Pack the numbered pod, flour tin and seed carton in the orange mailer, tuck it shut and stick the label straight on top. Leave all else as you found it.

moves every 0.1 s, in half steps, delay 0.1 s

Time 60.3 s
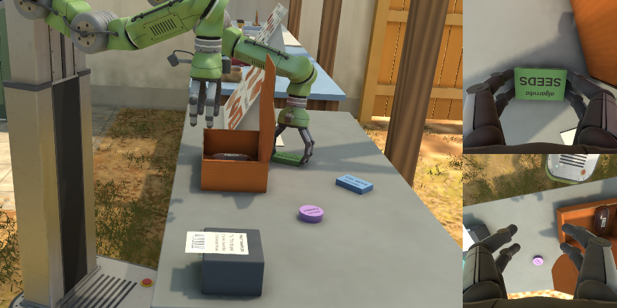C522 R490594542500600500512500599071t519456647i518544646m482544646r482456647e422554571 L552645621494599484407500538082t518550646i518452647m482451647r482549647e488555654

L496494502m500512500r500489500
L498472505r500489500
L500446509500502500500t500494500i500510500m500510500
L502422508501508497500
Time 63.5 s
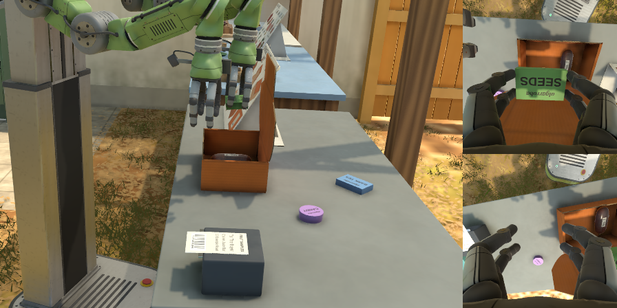C522 R490594542500600500512500599071t519456647i518544646m482544646r482456647e422554571 L507598581491600497494503600080t518550646i518454647m482453646r482549647e461545640

Re502498499 L477600508502504512500e502540499
L480584506501502511500
L485562506501502506500
L493530504
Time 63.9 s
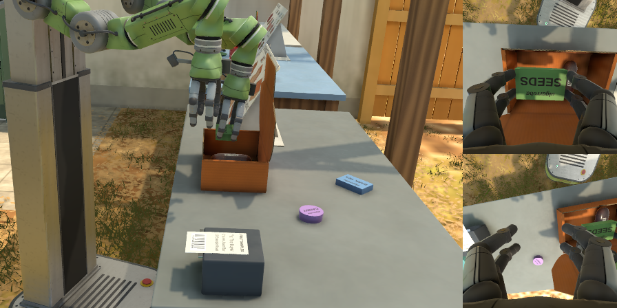C522 R491594542500600500512500599071t519456647i518544646m482544646r482456647e422553571 L503617582483599499496500600080t518550646i518454647m482453646r482549647e462552640

L497508504500500500500
L496498502
hold
hold
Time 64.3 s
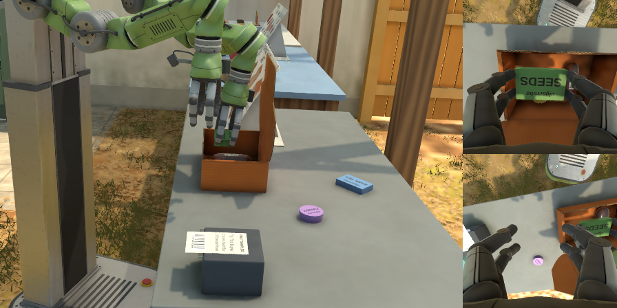C522 R490594542500600500512500599071t519456647i518544646m482544646r482456647e422553571 L503618582483599499496500600080t518550646i518454647m482453646r482549647e461552640

hold
L501520502
L501544502
L499558503
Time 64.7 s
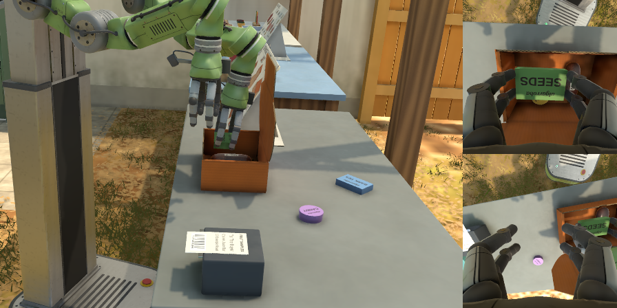C522 R490594542500600500512500599071t519456647i518544646m482544646r482456647e422553571 L503623582483598500496500600080t518550646i518454647m482453646r482549647e462554640

L499562503
L499566503
L499560503
L499548503
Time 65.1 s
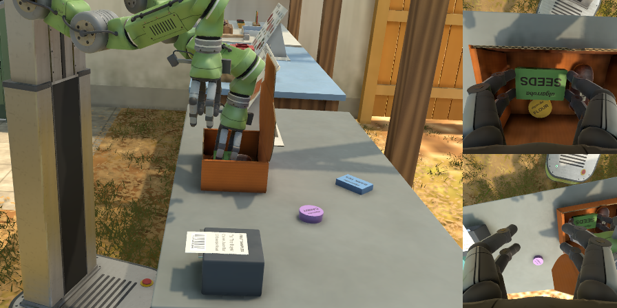C522 R490594542500600500512500599071t519456647i518544646m482544646r482456647e422553571 L503637582482598500496500600080t518550646i518454647m482453646r482549647e463558638

L499538503
L498526501
L496520502
L497512504
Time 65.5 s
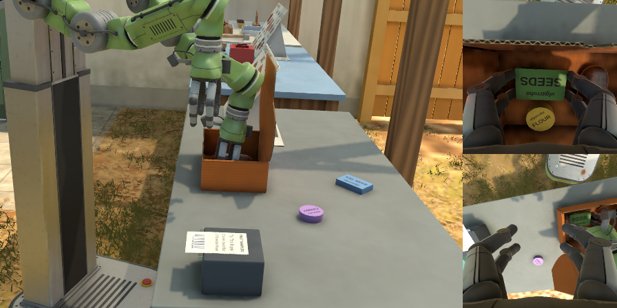C522 R490594542500600500512500599071t519456647i518544646m482544646r482456647e422553571 L503644582483598499496500600080t518550646i518454647m482453646r482549647e464559637

hold
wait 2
Rt500506500i500494500m500494500r500506500 Lt500497500i500505500m500505500r500494500
Rt500511500i500489500m500489500r500511500 Lt500499500i500500501m500500501r500500501
Rt500512500i500488500m500488500r500512500 Lt500501500i500499500m500499500r500501500
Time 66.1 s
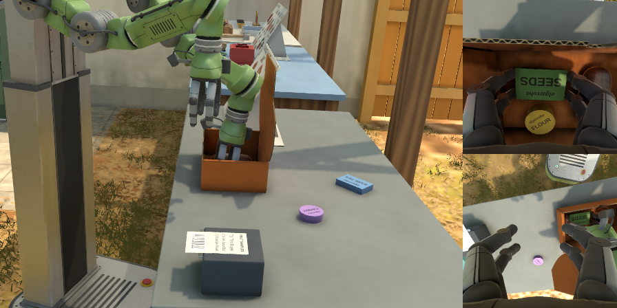C522 R490594542500600500512500599066t519459647i518541646m482542646r482458647e422553571 L503645583483599499496500600081t518550646i518453647m482453647r482549647e464559638

Rt500512500i500488500m500488500r500512500 Lt500502500i500499500m500499500r500502500
Rt500512500i500488500m500488500r500512500 L498498501t500503500i500498500m500498500r500502500
Rt500504499i500495499m500495499r500505499 Lt500503500i500497500m500497500r500503500
Rt500511497i500484496m500484496r500516496 Lt500505500i500492500m500493500r500506500
